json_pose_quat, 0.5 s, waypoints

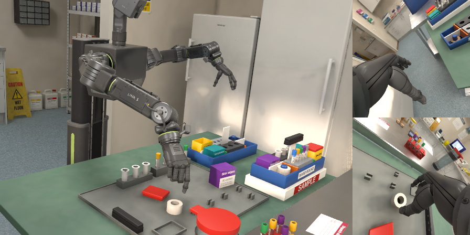R 645 -528 92, -1 1 -100, 81 -59 -1, 41, tips 13 3 104, 12 75 105, 6 37 62, -8 34 56, -18 33 50. L 456 358 230, 0 0 -100, -100 0 0, 81, tips 13 10 103, 18 -89 104, 3 -90 105, -11 -90 102, -24 -88 86. Base. Camera 1030 -1410 552, -41 87 -27, 89 44 9
{"right": {"position": [0.645, -0.528, 0.092], "rotation": [0.004, -0.890, -0.455, 0.002], "gripper": 0.041, "thumb": [0.013, 0.003, 0.104], "index": [0.012, 0.075, 0.105], "middle": [0.006, 0.037, 0.062], "ring": [-0.008, 0.034, 0.056], "little": [-0.018, 0.033, 0.050]}, "left": {"position": [0.456, 0.358, 0.230], "rotation": [0.001, 0.707, -0.707, 0.000], "gripper": 0.081, "thumb": [0.013, 0.010, 0.103], "index": [0.018, -0.089, 0.104], "middle": [0.003, -0.090, 0.105], "ring": [-0.011, -0.090, 0.102], "little": [-0.024, -0.088, 0.086]}, "base": [0.000, 0.000, 0.000]}

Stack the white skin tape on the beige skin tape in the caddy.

{"right": {"position": [0.644, -0.535, 0.044], "rotation": [-0.001, -0.895, -0.446, -0.001], "thumb": [0.013, 0.004, 0.104], "index": [0.012, 0.074, 0.105], "ring": [-0.008, 0.034, 0.055]}}
